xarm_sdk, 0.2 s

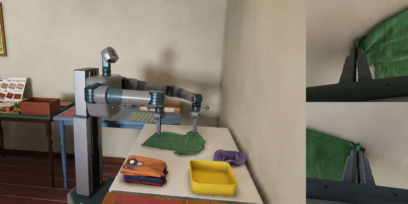R 434 124 795, 0 0 -100, -3 100 0, 5. L 704 203 812, -1 0 -100, 4 -100 0, 5. Base. Camera 941 -1720 1472, -28 93 -22, 96 29 2
right.set_servo_cartesian([433.8, 124.3, 794.5, 180.0, 0.1, -178.4])
right.set_gripper_position(33)
left.set_servo_cartesian([703.7, 203.2, 812.3, -179.9, 0.3, 2.1])
left.set_gripper_position(32)
base.move(0.0, 0.0, 0.0)

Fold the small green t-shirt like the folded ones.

right.set_servo_cartesian([433.8, 120.3, 792.6, 180.2, 0.0, -178.5])
right.set_gripper_position(45)
left.set_servo_cartesian([703.9, 203.1, 812.4, -179.9, 0.3, 2.1])
left.set_gripper_position(45)
base.move(-0.1, 0.1, 0.0)
